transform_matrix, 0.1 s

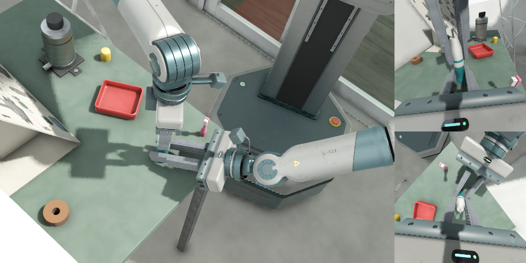R 652 -273 88, 0 0 -100, 92 39 0, 26. L 653 -281 30, 4 -93 -36, -100 -5 0, 26. Camera 1134 -122 933, -53 -9 -84, -37 92 13
right matrix: -0.391 0.921 0.000 0.652 0.921 0.391 0.001 -0.273 0.001 0.001 -1.000 0.088; gripper: 0.026
left matrix: 0.021 -0.999 0.042 0.653 -0.359 -0.047 -0.932 -0.281 0.933 0.004 -0.360 0.030; gripper: 0.026

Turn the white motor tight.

right matrix: 0.165 0.986 0.000 0.652 0.986 -0.165 0.002 -0.273 0.002 0.000 -1.000 0.089; gripper: 0.020
left matrix: 0.018 -0.999 0.043 0.653 -0.357 -0.047 -0.933 -0.281 0.934 0.001 -0.357 0.030; gripper: 0.000
